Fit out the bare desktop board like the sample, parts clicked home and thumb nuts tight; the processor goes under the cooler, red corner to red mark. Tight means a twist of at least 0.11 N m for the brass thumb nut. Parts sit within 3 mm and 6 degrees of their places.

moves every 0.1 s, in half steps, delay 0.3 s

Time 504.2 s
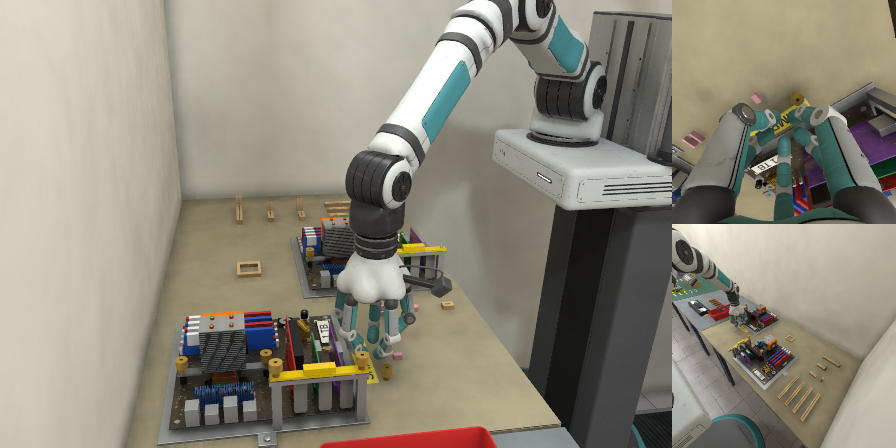C522 R514620436500600500401500484024t500480646i520493646m512516646r488517646l480493646e570501500

R502506502
Ri499501500r501499500l501501500
Rt500504500i496502500m498497500r503496500l504502500
hold
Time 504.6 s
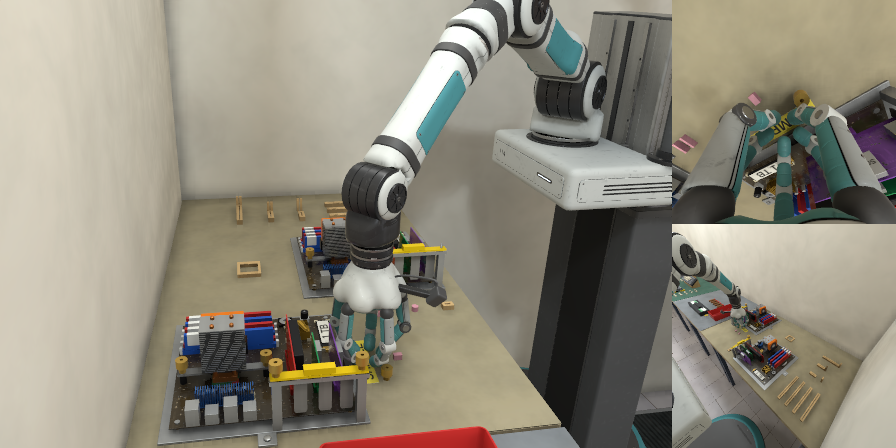C522 R514624436500600500401500484024t500480646i520493646m512516646r488517646l480493646e570503499

Ri496501500m498497500r503496500l505501500
Rt500504500i496501500m497497500r503496500l505501500
Rt500504501i496501500m498497500r503496500l505501500
Ri496501500m497496500r503496500l505502500
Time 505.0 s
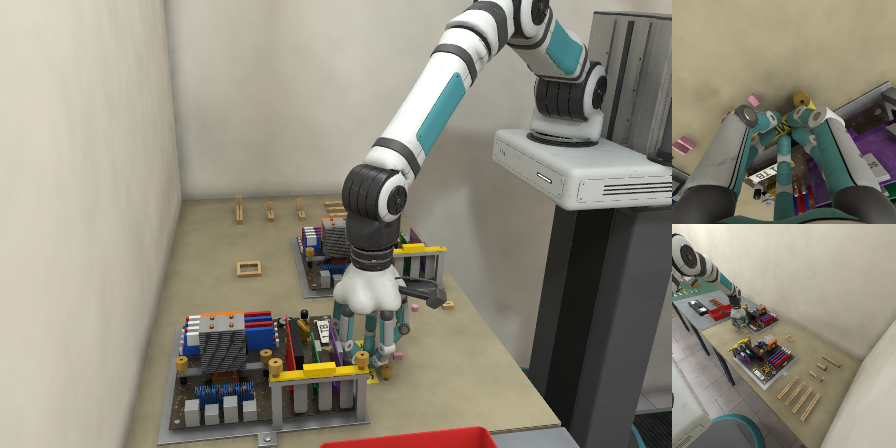C522 R514624436500600500401500484018t500483646i516495646m510514646r490514647l484495647e570503499

Rt500504500i495501500m497496500r503495500l505502500
Rt500505500i495502500m497496500r503495500l506502500
Rt500506500i495502500m497495500r505493502l507503501
Rt500507499i493502501m496494500l508503501
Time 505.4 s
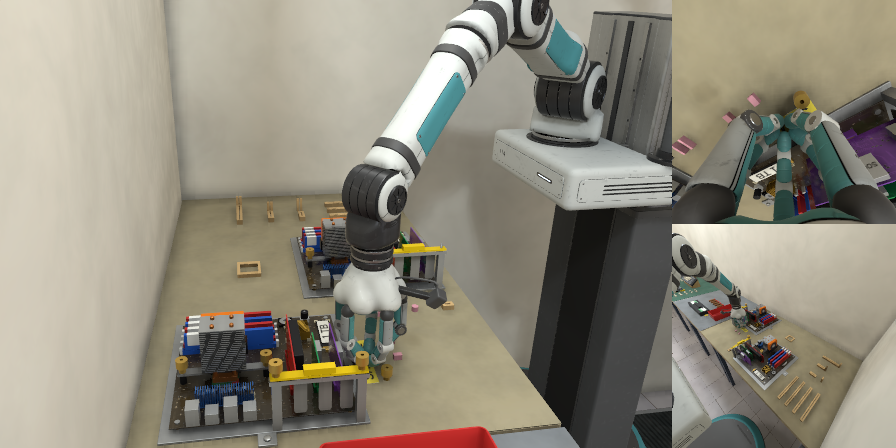C522 R514624436500600500401500484009t500487647i512496647m508511647r493510647l488496647e570503499

Rt500507499i492502501m495493501
Rt500508496i491503495m494492495r507489494l513504495
Ri490503494
Ri491503495m494493494r506491496l511504495
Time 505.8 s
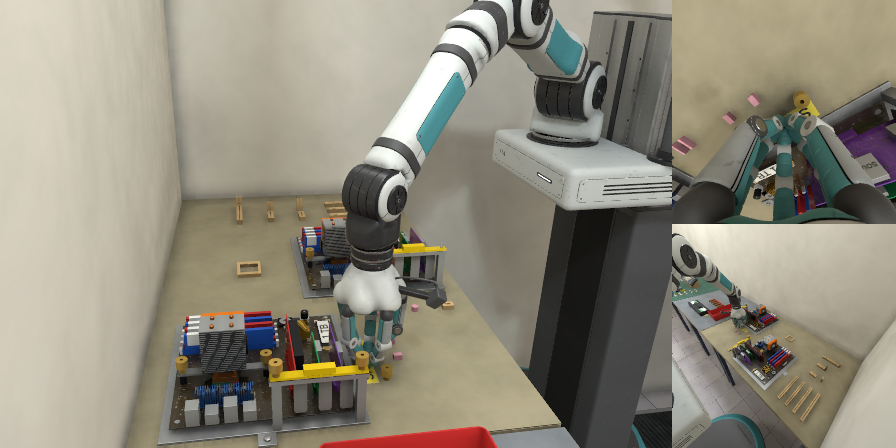C522 R514624436500600500401500484006t500490649i511497650m507509650r494509652l490497652e570503499

Rt500509495i490504495m493492494r506491495
Rm493491495r506491495
Rt500508496i490503495
Rm494491494r507490494l510504495
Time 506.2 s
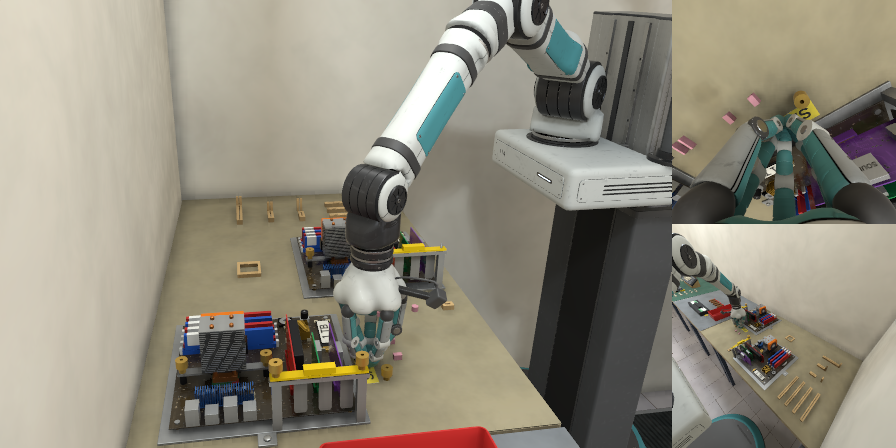C522 R514624436500600500401500484004t500490649i510497650m508509650r496507651l491497651e570503499

R502496502i491503495
R502486502t500503497i496502497m498495496r505494497l504502497
R502474502500498500500t500494498i505499497m503502497r499502498l494499498
R506470498500490500500t500489498i511497497m506507497r495508496l484496499
R510476492500484500500t500490498r494509496l487497495
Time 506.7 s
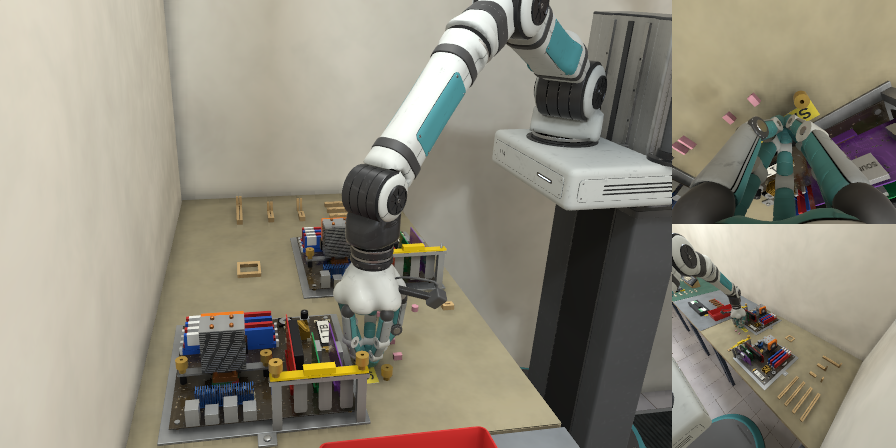C522 R514624436500600500401500484004t500490649i509497650m508509650r497508651l492498651e570502499

R515484481500480500500i508498499r494507497
R521492475500476500500t500498500m501503500l496499498
R523498473500478500500i501499500
R523500475500480500500r498501500
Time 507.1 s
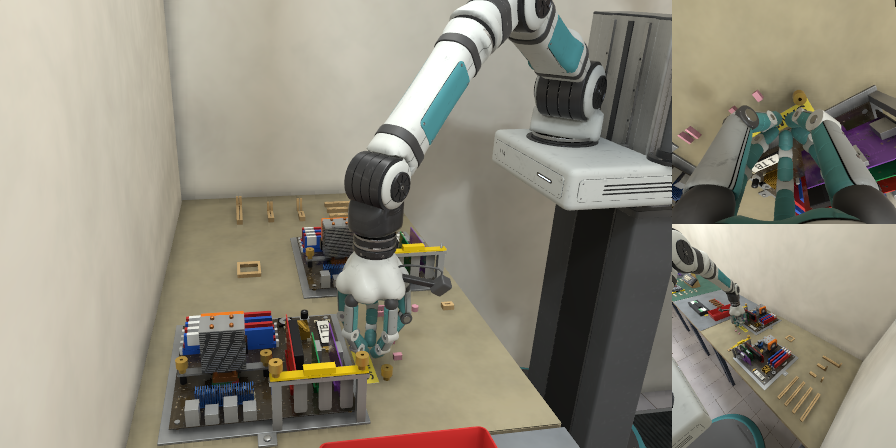C522 R515619435500600500403500476021t500479646i518495647m513515647r493514647l481495648e572500499

R515498483500486500500m499500500l501500500
R510498492t500501500
hold
Ri499500500m499500500r499500500l501499500
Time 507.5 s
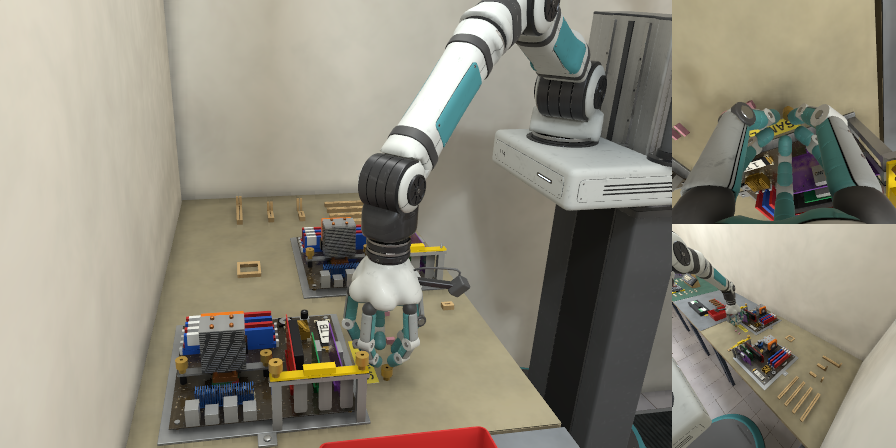C522 R519619429500600500408500460025t500478646i520494647m514516647r490516646l479494647e574502497

hold
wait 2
R502506502
R502514502
R500518502
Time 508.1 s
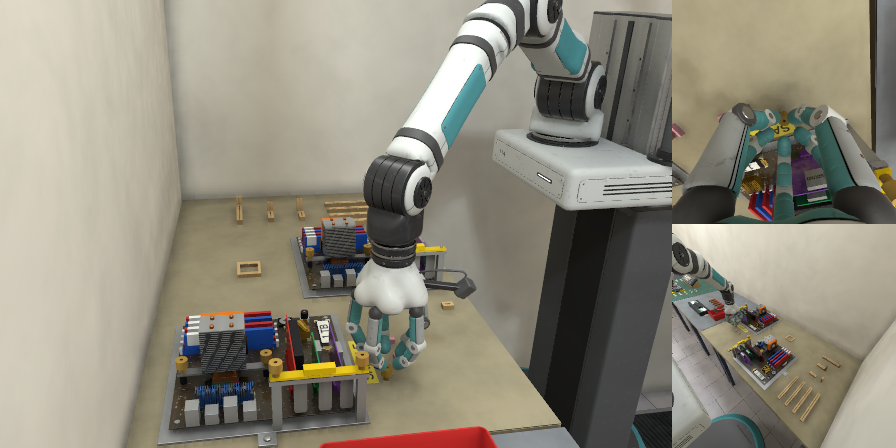C522 R520619428500600500409500460025t500479646i520494647m512517647r488516646l480493647e574502496

R500516502498498500500
R502512502
R502510502500500500500
hold
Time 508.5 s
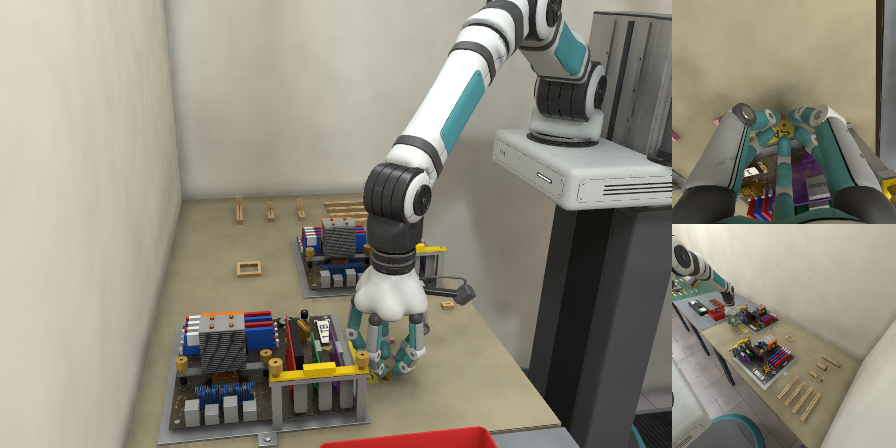C522 R520622428500600500409500459025t500479646i520494647m512516647r488516646l480493647e573504496

Rt500501500i498501500m499499500r500499500l501501500
Rt500504500i495502500m497496500r502497500l505502500
Rt500504500i495502500m497496500
Rt500505500i494502500m497496500r503497500l505502500
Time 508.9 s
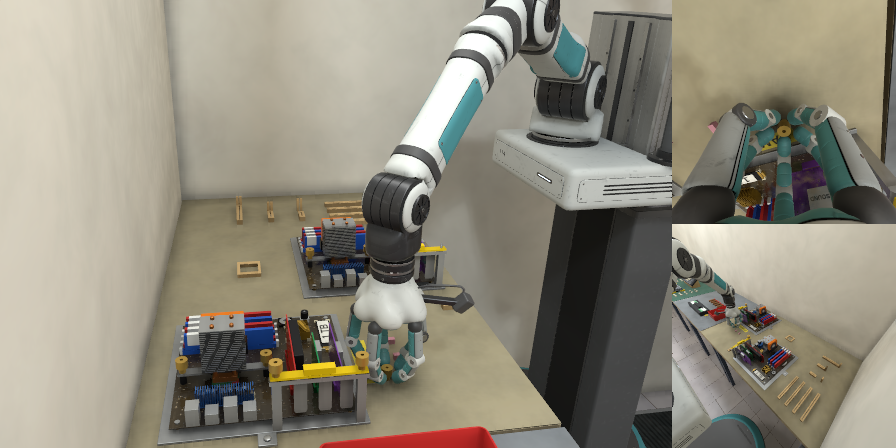C522 R520624428500600500409500459025t500479646i519494647m512516647r488516646l480493647e573505495

Rt500505500i494502500m497495500r503496500l505502500
Rt500505500i496501499m497495499l505502499
Rt500501500m499498499r500499500l502500499
Rt500503498i492502496m496495496r503495497l507502496
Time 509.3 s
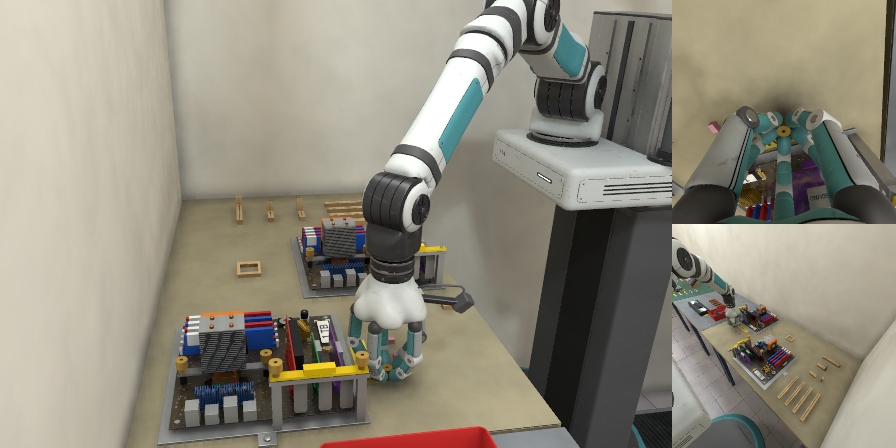C522 R520624428500600500409500459016t500484646i514496647m509512647r491513646l485495647e573505495

Rt500507495i487504492m493491493r507491493l512503493
Rt500510494i484505490m491488491r509488491l515504491
Ri485505491m492489492r508489492l515504491
hold
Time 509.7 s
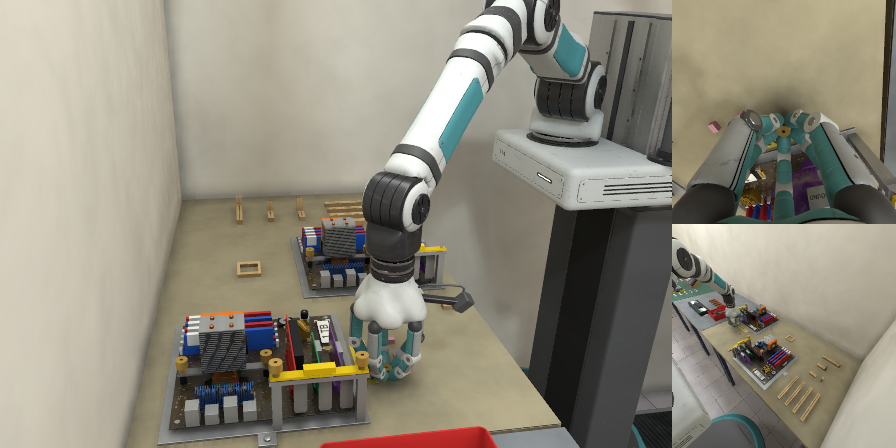C522 R520624428500600500409500459013t500486647i513496647m508511647r491512647l486496647e573505495

hold
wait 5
R502474504500494500500
R504448506500484500500
R509422516500464500500
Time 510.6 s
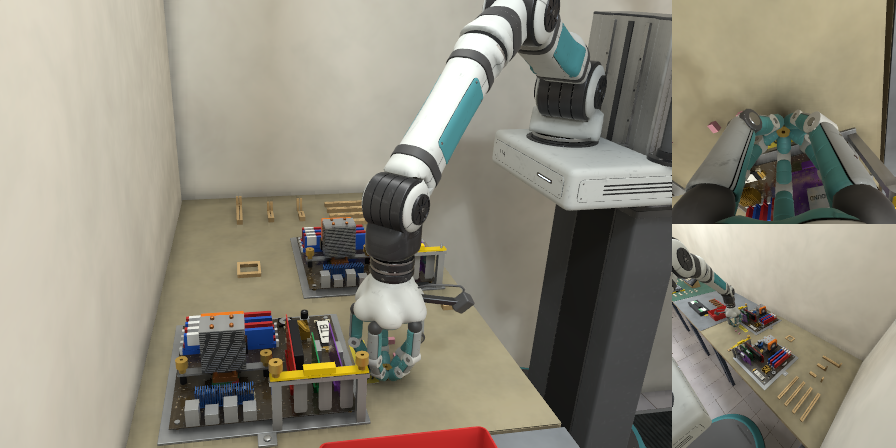C522 R520624428500600500409500459011t500487646i512496647m508510646r491512646l486496647e573505495

R515406527500444500500
R522402549500426500500
R533414569500416500500
R539436583500410500500
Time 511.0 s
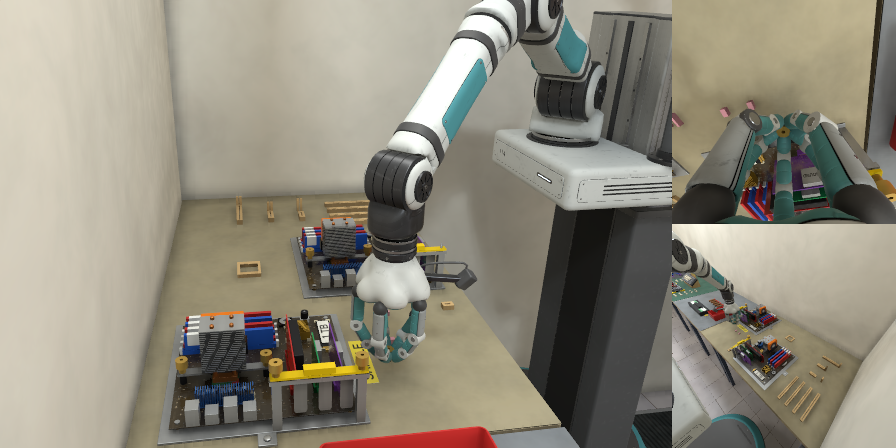C522 R521612430500600500419500441011t500487646i512496647m508510646r491512646l486496647e576494500

R543458590502406500500
R544476594502404500500
R546486596502404500500
R546494598502406500500
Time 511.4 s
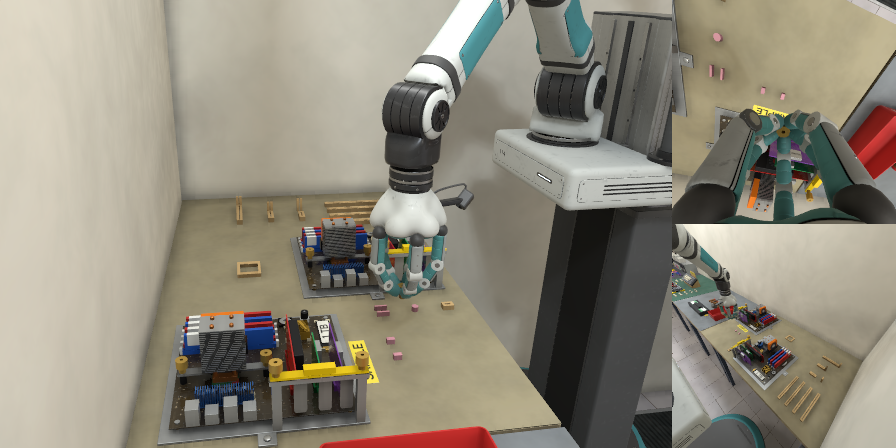C522 R528595445500600499471499404011t500487646i512496647m508510646r491512646l486496647e585477514

R546498600502406500500
R550500604500406500500
R552502608500410500500
R548506602502424500500
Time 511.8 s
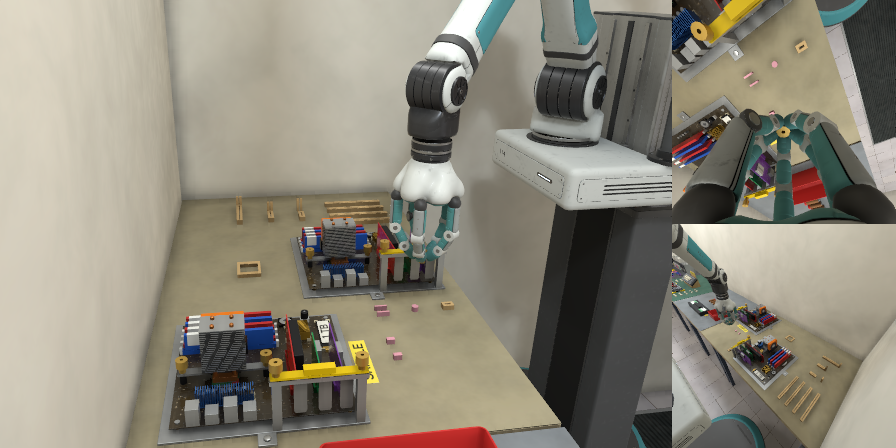C522 R538593466500600499542500409011t500487646i512496647m508510646r491512646l486496647e594466527

R541510588502440500500m493490493l515503491
R530516561502460500500
R517524535502480500500
R507520516502492500500
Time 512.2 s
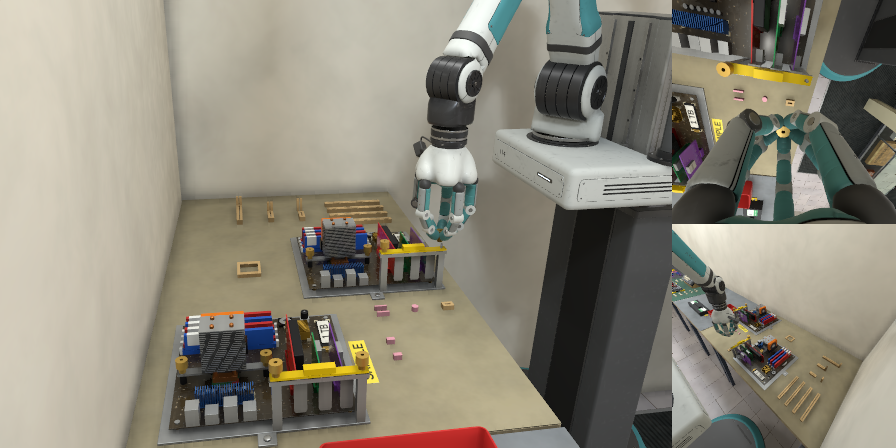C522 R549594489500600499587500451011t500487646i512496647m508510646r491512646l486496647e603460540

hold
R500500502
hold
hold
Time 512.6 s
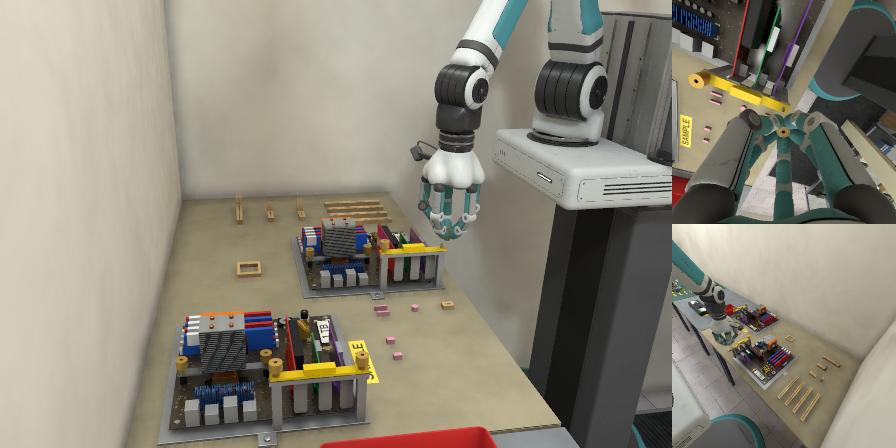C522 R552599495500600500594500465011t500487646i512496647m508510646r491512646l486496647e603460540

hold
R500498506
R496500510
R494500510
R496500510
R496498510
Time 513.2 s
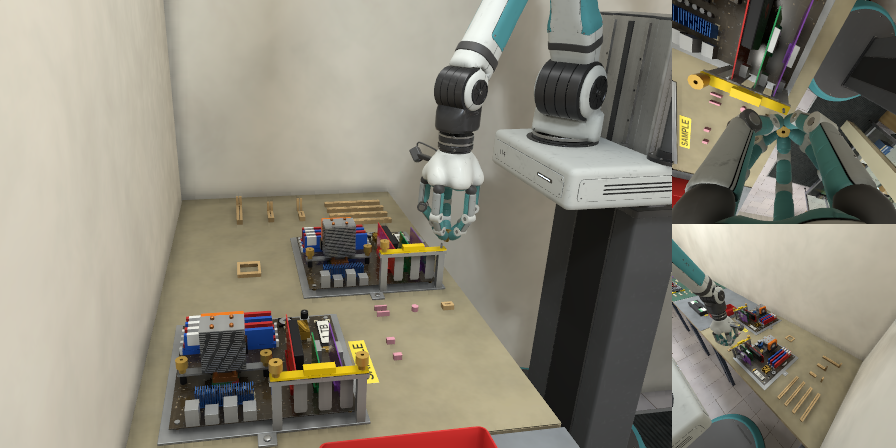C522 R552599496500600500593500464011t500487646i512496647m508510646r491512646l486496647e602460541

R498498508
R498500506
hold
R500502504
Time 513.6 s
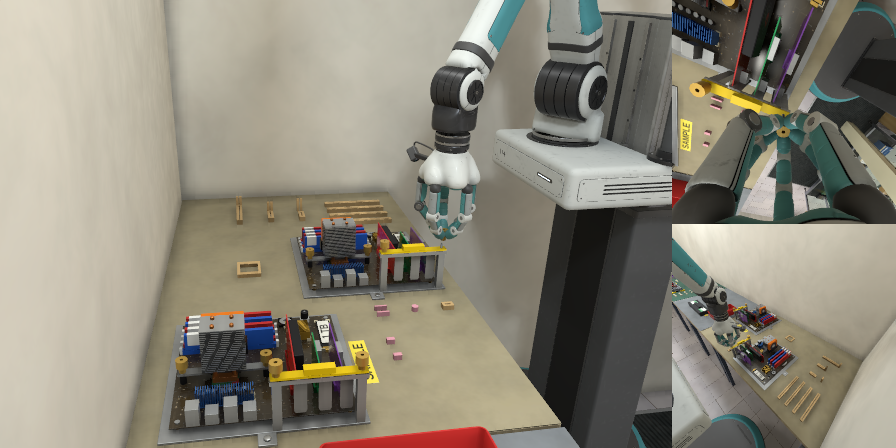C522 R551599498500600500593500464011t500487646i512496647m508510646r491512646l486496647e602460541

R500504504
R500508504
R500510502
R502510502
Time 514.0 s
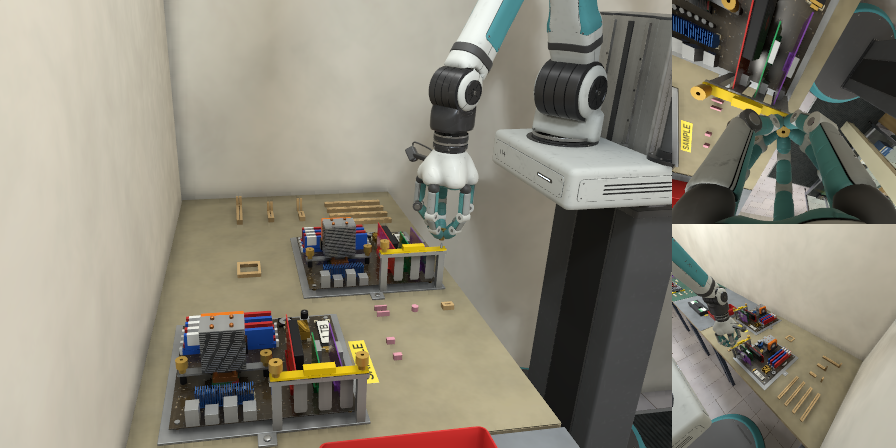C522 R550600498500600500593500464011t500487646i512496647m508510646r491512646l486496647e602460541

R502508502
R502512502i485504491m493491494r508491493
R502498502
hold
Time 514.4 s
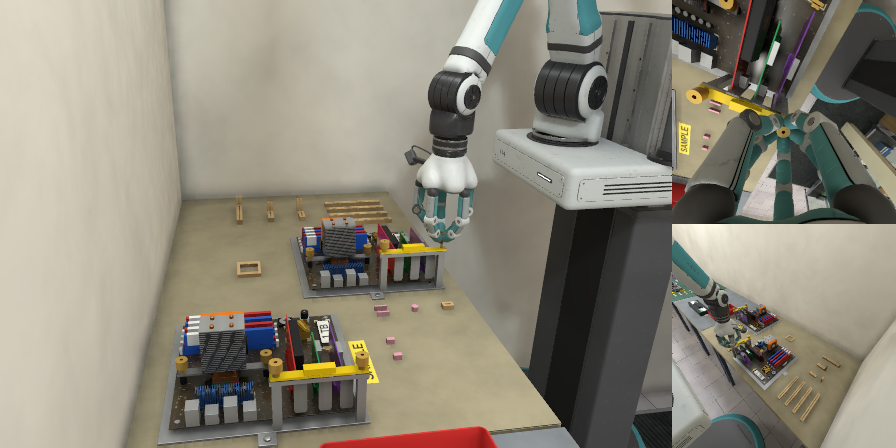C522 R550601498500600500593500464011t500487646i513496647m508510646r492511646l487496646e601460540

hold
hold
hold
R500498502
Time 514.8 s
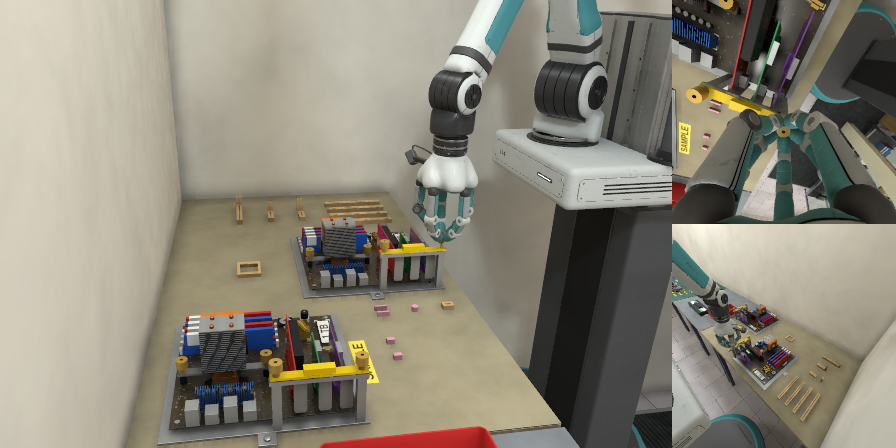C522 R550601498500600500593500464011t500487646i513496647m508510646r492512645l487496646e601460540

R500500502
R500502502
R500504502
R502504502
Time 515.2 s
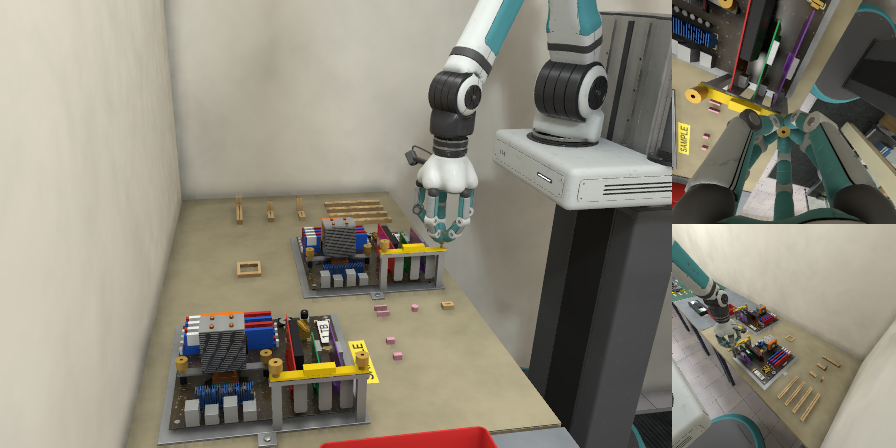C522 R550601498500600500593500464011t500487646i513496647m508510646r492512645l487496646e601460540

hold
hold
Ri485505491r507490494l514502493
hold
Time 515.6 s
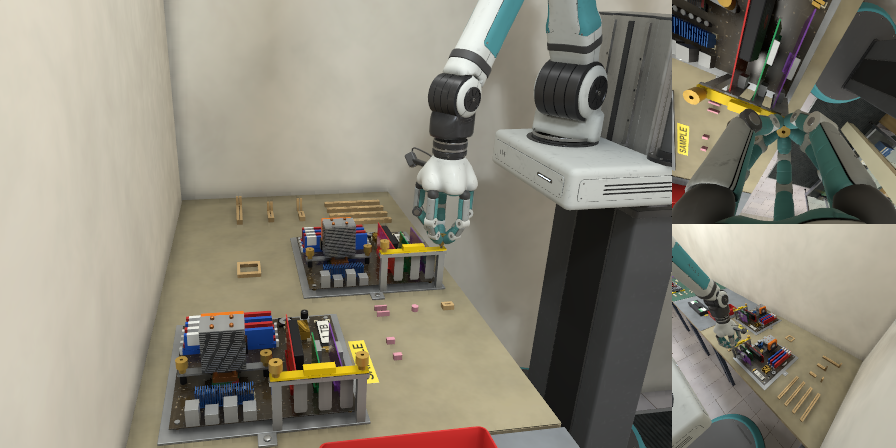C522 R550602498500600500593500464011t500487646i513496647m508510646r492512645l487496646e600461539

hold
R500494502
R500490502498500500500
hold
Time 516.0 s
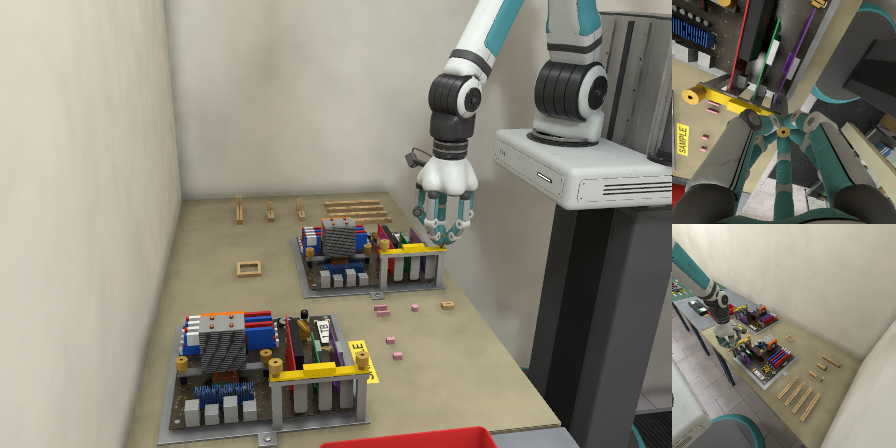C522 R550602498500600500593500464011t500487646i512496647m508510646r491512646l486496647e600461539

hold
Rm494490494r508490493l515503491
hold
hold
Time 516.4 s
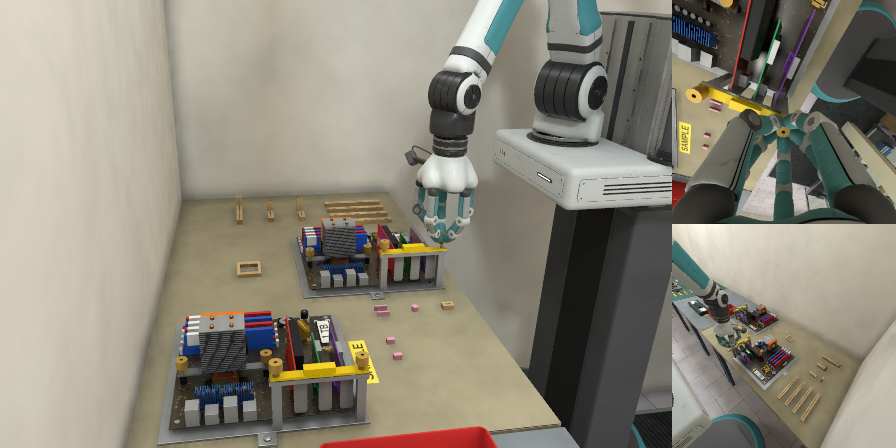C522 R550601498500600499593500464011t500487646i512496647m507511646r491512646l486496647e601460540

hold
hold
R500500504
hold
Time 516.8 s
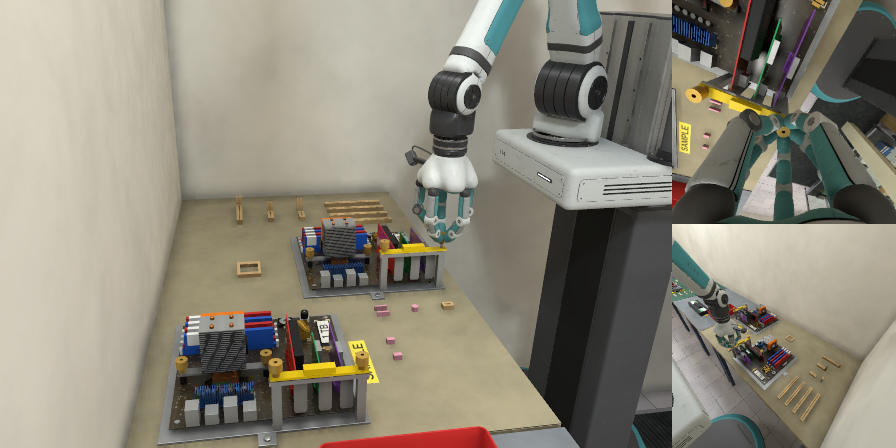C522 R550601498500600499593500464011t500487646i513496647m508510646r492512646l487496646e601460540

hold
hold
R502502500
R504504498502500498500
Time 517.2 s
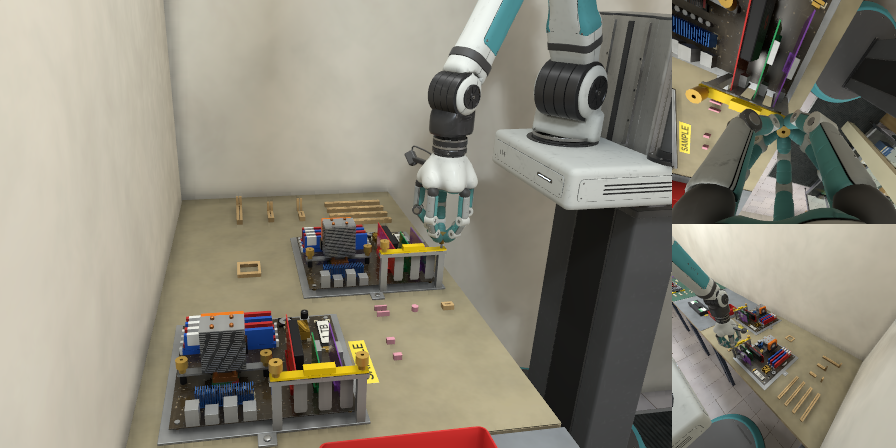C522 R550601498500600499593500464011t500487646i513496647m508510646r492512646l487496646e601460540

R502506500
R500508502500500500500
hold
R502500502
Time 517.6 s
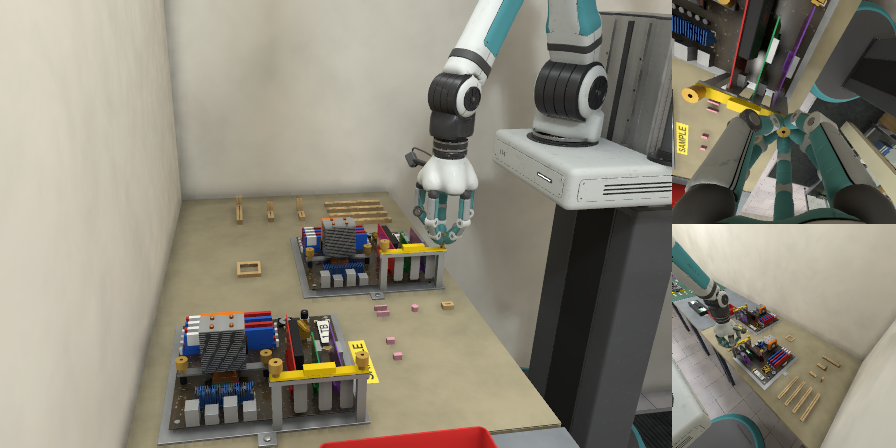C522 R551602498501600500593499464011t500487646i513496647m508510646r492512646l487496646e600461539

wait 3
R502502502
R502504502
hold
Rt499510494l514503492
hold
hold
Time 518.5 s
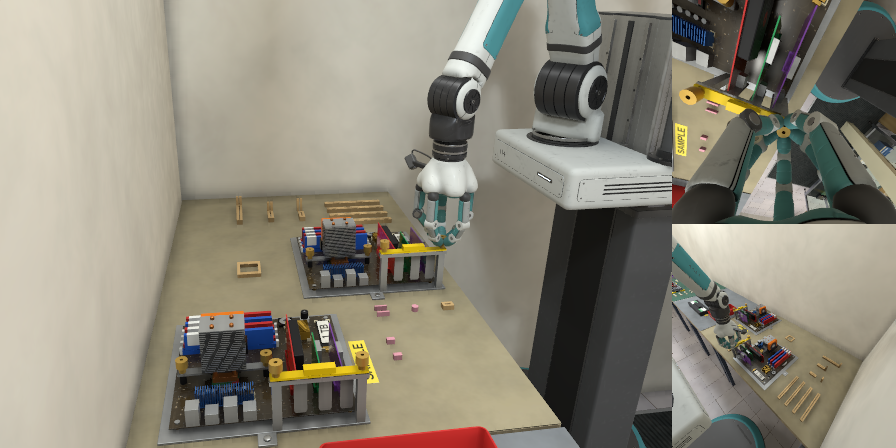C522 R550603498501600500593500464012t500486646i513496647m508511647r491512646l486496647e599461539

R502500502t500505498i492502496m497495497r504495497l507502497
R502502502t500500501i499500500m500499500r500499500l501500500
R502504502t500499500i501500500m500501500r500501500l499500500
Rm500501500r500501500
Rt500499499i501500499m500501499r499501499l499500499
Rm501501499l499499499
Rt500497500i503499500m503503500r498503500l497498500
Rt500496499i503499500m502503500
Rt500498500r499501500l498499500
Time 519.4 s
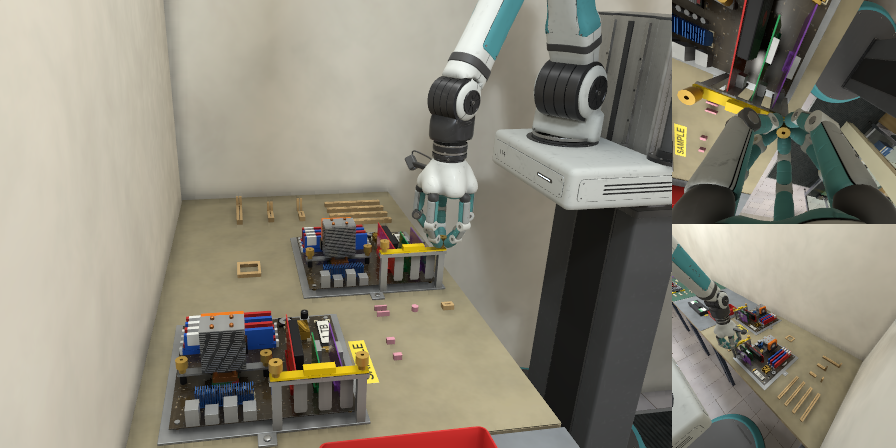C522 R551603498501600500593500464015t500484646i515495647m509512646r491513646l485496646e599461538

Ri502499500m501502500
Rt500500501r500500501
hold
R500498502500484500500t500499500
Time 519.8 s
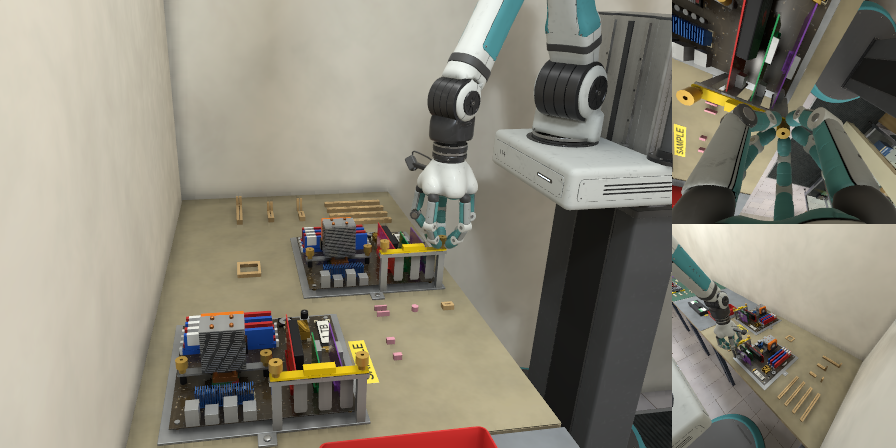C522 R551604498501600500593499464021t500481646i518494647m511515646r489515646l482494646e599461538

R502498500500456502500
R502498498498438502500
R502498500498434500500
R500498502500434500500
R500500502500432500500
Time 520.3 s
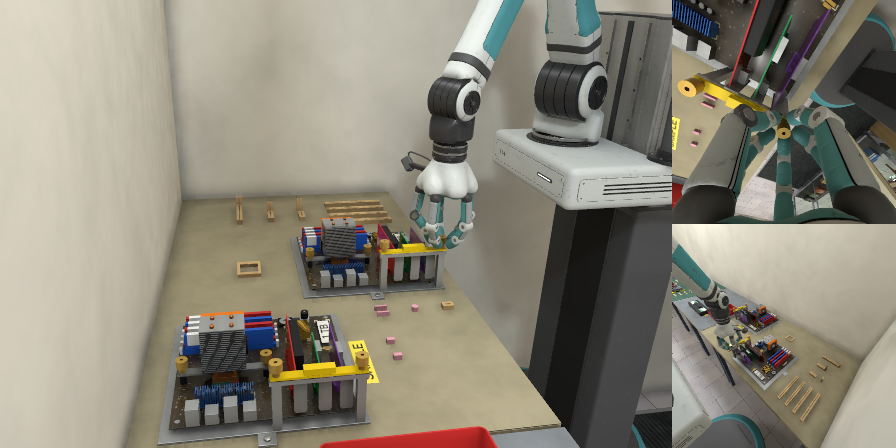C522 R551603497500600500599500486023t500481646i518494647m512516646r489515647l482494646e599461538

R500500502500448500500t500503500i496501499m498498500r502497499l502501500
R500498502500476500500t500504500i494502499m497497500r503495499l504502500
Rt500504500i495502500m497496500r503496500
R502498502t500504500i500501500m497496500r503496500l504501500
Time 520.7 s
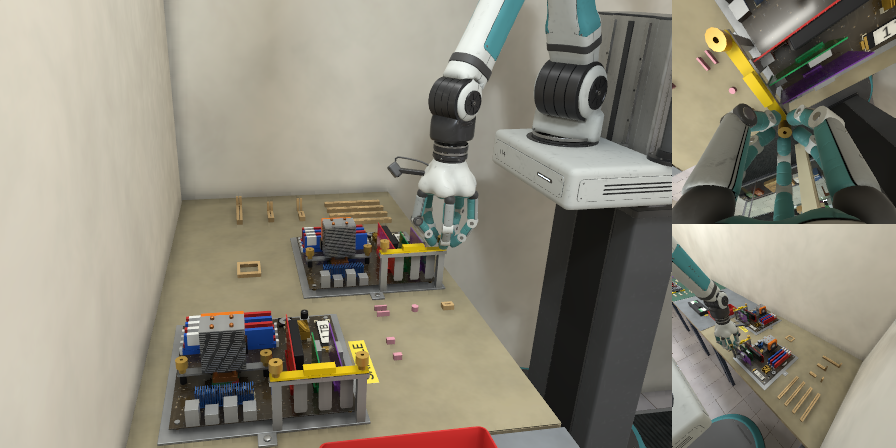C522 R551604497500600500594500535023t500480646i518494647m512516646r489515647l482494646e599461538

Rt500504500i500500499m497496500r500501500l504501500
Rt500501500m500500499r500501499l504501500
Rt500499500l505502500
Rt500504498i494502497m496494496r504494497l505501497
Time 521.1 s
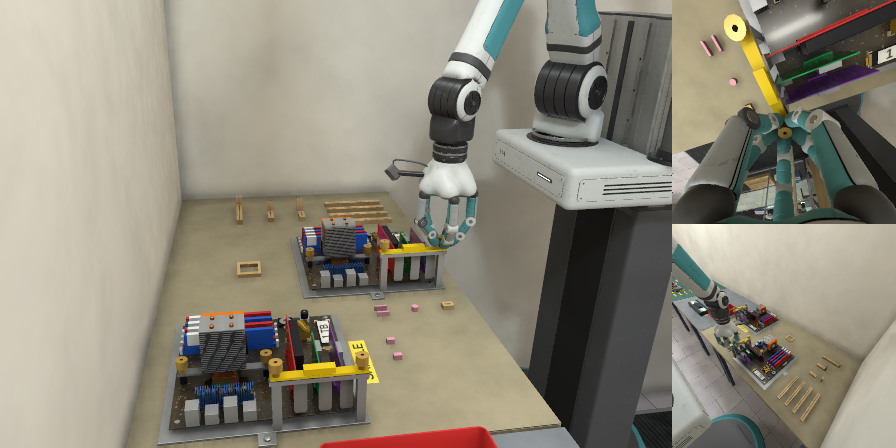C522 R550603497500600500591500541014t500485647i516495647m509513647r492512647l486496646e599461538

Rt500509496i489504495m492489494r507490495l509503494
Rt500509496i488504494m492489494r507490495l509503493
hold
Ri490504495
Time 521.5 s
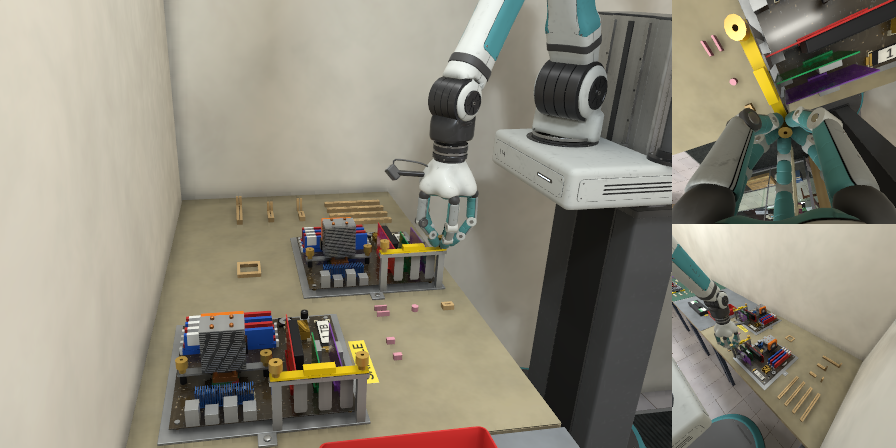C522 R551603497500600500591500540013t500486647i515495646m509512646r492511646l488496647e599461538

R502498502500524500500r507492494
R502498502500566500500
R502498502500594500500
R502498502500604500500t500509494i489506493m491490493r508491493l511502493
R502498502500604500500t500510494i487507492m491489492r509490492l513503492
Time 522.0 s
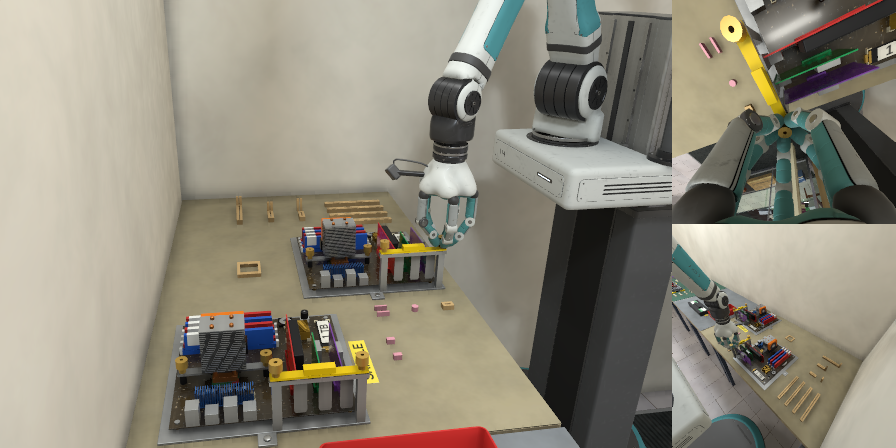C522 R551603497500600500596500527011t500486647i514494647m509511647r492510646l488497646e599461538

R502498502500604500500t500511493i486507491m490488491r509489491l514503491
R502498502500606500500l514503492
R502498502500606500500
R504498502500604500500t500511494r510490492
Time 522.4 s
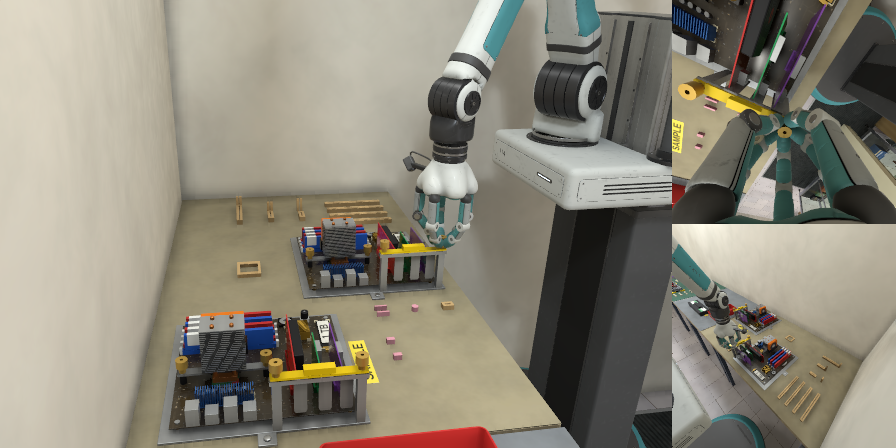C522 R550604497500600500587500451011t500486646i514494646m508511646r493510646l488496646e599461538

R504498502500604500500
R504498502500604500500
R504498502500604500500
R504498502500604500500
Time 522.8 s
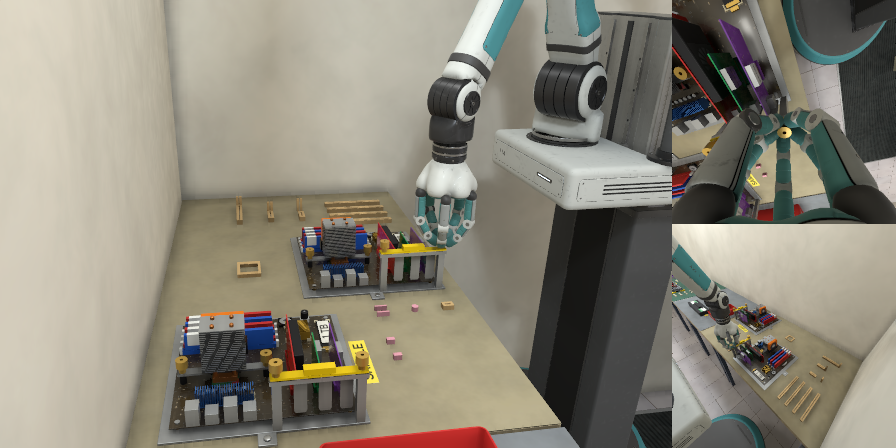C522 R550604497500600500525500403010t500486646i514494646m508511646r492509646l488496646e599461538

R504498500498604500500i488507492m492488492r511490491l515503491
R504498500498606500500
R504498500500606500500
R504498500500604500500
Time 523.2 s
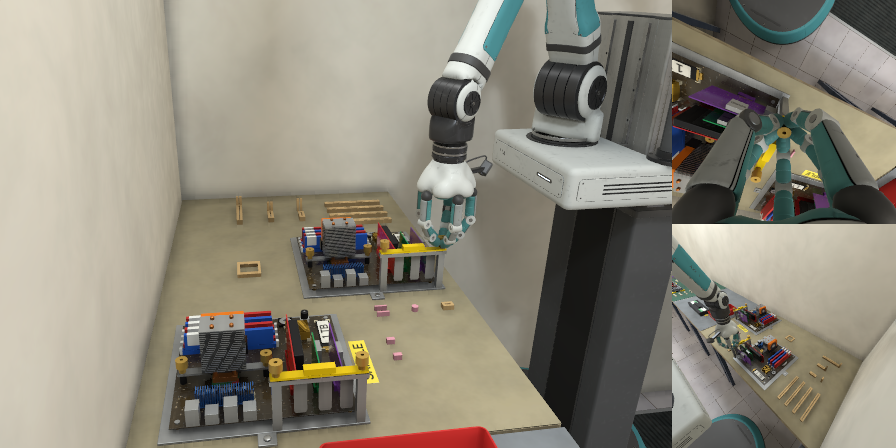C522 R550604498500600500448500414010t500486646i513494646m508511646r492509646l488496646e599461538

R504498500500604500500
R502498498498604500500
R502498498498604500500r512489491
R502496498498606500500
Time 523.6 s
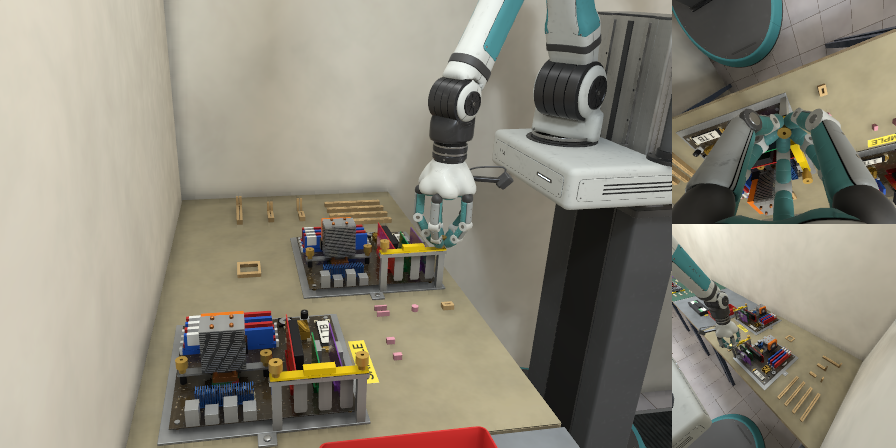C522 R550604498500600500403500478011t500487646i514495646m508511646r492510646l488496646e599461538

R502498498500606500500
R502498498500604500500
R500496498498604500500i488506493r513488490l515502491
R500498500498604500500
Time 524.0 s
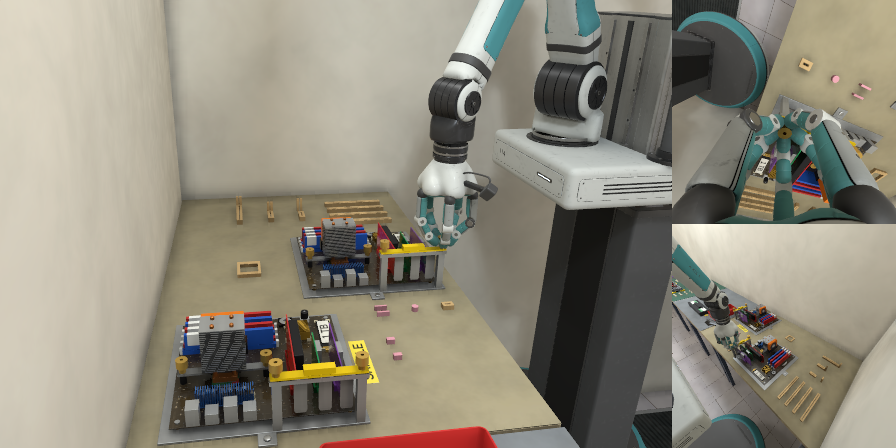C522 R551604498500600500416500555011t500487646i514495646m508512647r492510646l488496646e599461538

R500498500500604500500
R500496500500604500500
R500498500500604502500
R500498500500600502500
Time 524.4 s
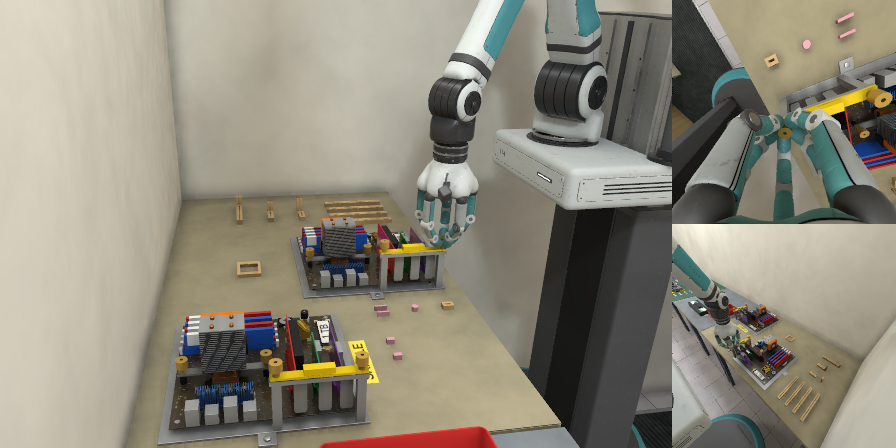C522 R551604498500600500481500598011t500487646i514495646m509511647r493510646l488497646e599461538

R500496500498566500500
R500498502498524500500
Ri487508492m490488492r511488490l514501492
Rt500509495i489507493m491489493r511489491l513500493
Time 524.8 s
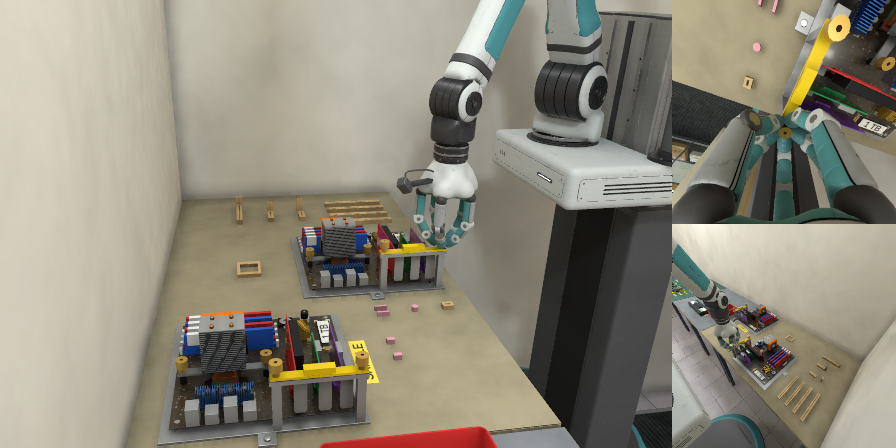C522 R551604497500600500552500585011t500487646i514495646m509511647r493511646l489497646e599461538

Rt500506497i493505496m494493496r508492494l508500496
Rt500502499i497502498m498497498r503497498l503500498
Rt500500499i500499500m500500499r500500499l500501500
R500498502t500500499r500501500l500500499
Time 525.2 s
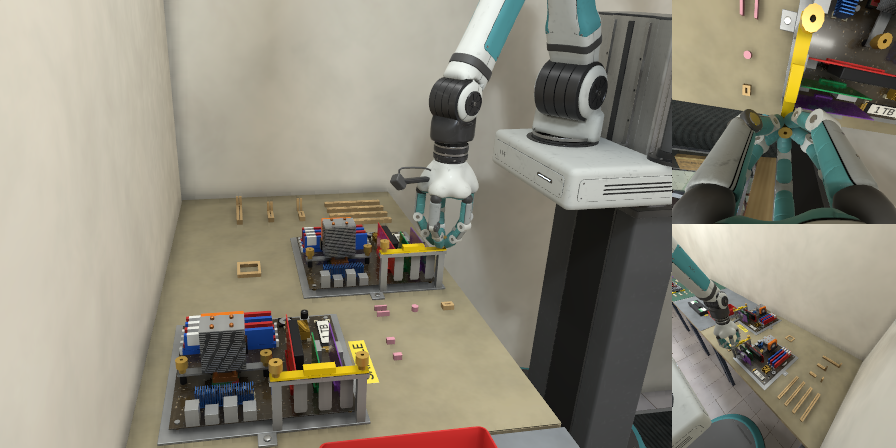C522 R551604497500600500556500583012t500486646i515495647m509512647r493511646l488496646e599461538

Rt500500499i501500500m501500500l500500499
Rt500499500m501500500r500501500l499499500
Rt500497500i503499500m502502500r499502500l498499500
Rt500496500m502503499r498503499l497499499
Rt500498500m502502500l498499500
Rt500499500i501500500m501502500r499502500l497499500
Rm500501500r499501501l498499501
